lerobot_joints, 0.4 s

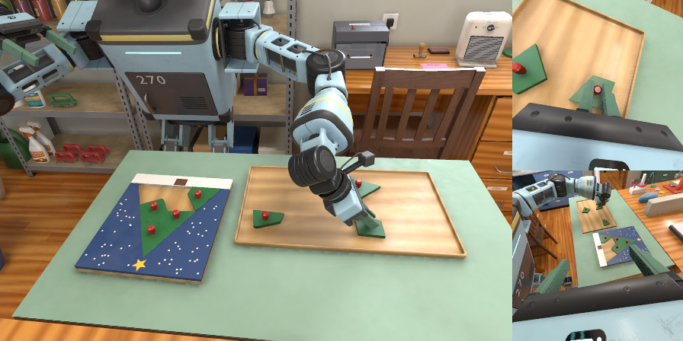R joints 94 40 -18 121 -73 87 -10, 412 -129 343, 15 85 -51, 99 -10 13, 110. L joints 115 52 -101 64 -124 94 114, 572 601 33, -11 65 -75, 99 16 0, 15. Torso joints 396. Base. Camera 1134 442 593, -78 -13 -61, -13 99 -4
{"right_j1.pos": 93.7, "right_j2.pos": 39.6, "right_j3.pos": -18.0, "right_j4.pos": 121.3, "right_j5.pos": -73.1, "right_j6.pos": 87.4, "right_j7.pos": -9.9, "right_grip.pos": 100, "left_j1.pos": 115.0, "left_j2.pos": 51.9, "left_j3.pos": -100.8, "left_j4.pos": 63.8, "left_j5.pos": -124.1, "left_j6.pos": 94.1, "left_j7.pos": 113.7, "left_grip.pos": 13, "t1.pos": 396.3, "forward.pos": 0.0, "left.pos": 0.0, "turn_left.pos": 0.0}

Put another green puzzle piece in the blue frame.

{"right_j1.pos": 93.9, "right_j2.pos": 39.6, "right_j3.pos": -18.0, "right_j4.pos": 121.2, "right_j5.pos": -73.0, "right_j6.pos": 87.5, "right_j7.pos": -9.8, "right_grip.pos": 100, "left_j1.pos": 119.8, "left_j2.pos": 52.6, "left_j3.pos": -102.8, "left_j4.pos": 65.1, "left_j5.pos": -122.5, "left_j6.pos": 96.4, "left_j7.pos": 112.4, "left_grip.pos": 0, "t1.pos": 395.6, "forward.pos": 0.0, "left.pos": -0.1, "turn_left.pos": 0.0}
